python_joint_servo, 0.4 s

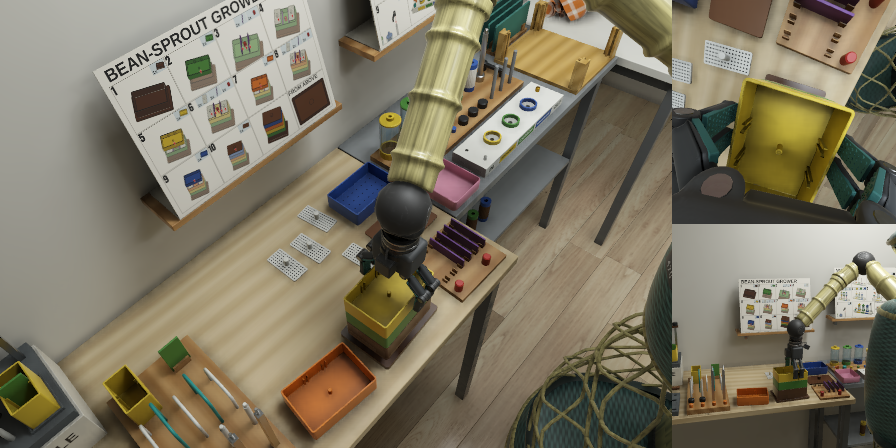R joints 123 17 48 116 -73 -52 18, 619 15 921, 5 -3 -100, -90 43 -6, 112. Torso joints 640. Base. Camera 518 550 1767, 23 -59 -77, -96 -26 -8
arm.servo_j([2.155, 0.289, 0.830, 2.029, -1.277, -0.908, 0.317])
arm.gripper.move(0.112)
torso.move(0.640)
base.move(0.000, 0.000, 0.000)

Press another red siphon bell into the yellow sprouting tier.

arm.servo_j([2.165, 0.302, 0.851, 2.032, -1.264, -0.934, 0.309])
